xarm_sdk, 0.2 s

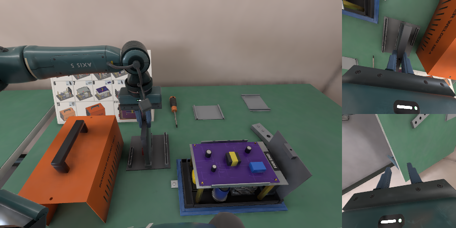R 306 -412 1070, 41 -1 -91, 89 22 40, 43. L 427 211 946, 0 0 -100, -36 93 0, 14. Base. Head 17 41. Camera 110 26 1297, 72 23 -66, 30 -95 0
right.set_servo_cartesian([305.9, -411.6, 1069.9, 156.2, 5.7, 101.2])
right.set_gripper_position(336)
left.set_servo_cartesian([427.0, 211.1, 946.4, 180.0, -0.1, -158.7])
left.set_gripper_position(106)
base.move(0.0, 0.0, 0.0)
head.move(17.5, 41.1)

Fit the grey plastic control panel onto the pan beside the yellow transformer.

right.set_servo_cartesian([305.6, -411.7, 1070.0, 156.2, 5.7, 101.2])
left.set_servo_cartesian([427.9, 211.4, 969.4, 180.0, 0.0, -158.7])
left.set_gripper_position(4)
